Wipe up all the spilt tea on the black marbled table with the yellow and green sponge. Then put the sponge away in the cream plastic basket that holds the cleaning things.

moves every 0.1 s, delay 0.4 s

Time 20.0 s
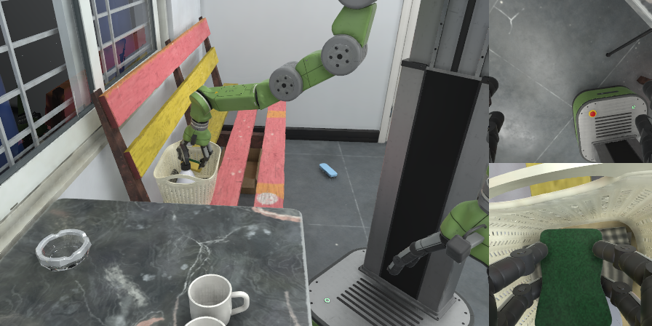C528 R455665560479596517595524479040t518472646i518528646m482529647r482473646e533577516 L565599338485599503448489585126t518574647i518426647m482426647r482574647e616559397

hold
hold
Rt500497500i500503500m500494498r500505499
Rt500491500i500508500m500501498r500498499
Rt500486500i500514500m500509499r500491500
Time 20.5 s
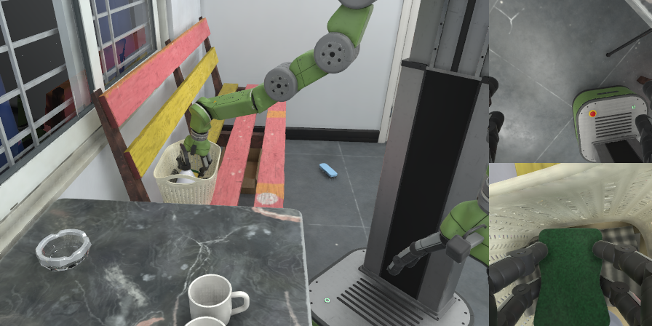C528 R454673559478596517595525479040t518472646i518528646m482528647r482472646e530578518 L565599338485599503448489585126t518574647i518426647m482426647r482574647e616559397

Rt500486500i500514500m500513500r500487500
Rm500513500r500487500
Rm500511500r500489500
Rm500505500r500495500
Rr500499500
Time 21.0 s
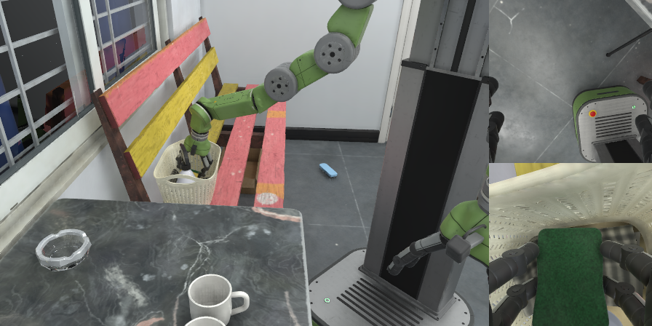C528 R454673559478596517595525479059t518462647i518537647m482535646r482465647e530578518 L565599338485599503448489585126t518574647i518426647m482426647r482574647e616559397

R501497500i500501500
R502489500r500501500
R503479501r500501500
R504469501
R504462501
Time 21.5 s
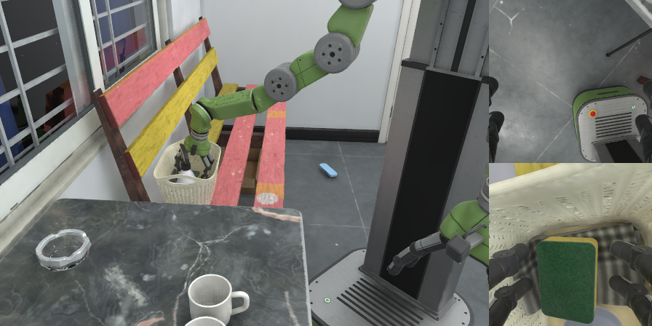C528 R454673559478596517595525479073t518455647i518544646m482546646r482454647e530578518 L565599338485599503448489585126t518574647i518426647m482426647r482574647e616559397

R504458502
R505458502
R505458502
R504458502
R504457502
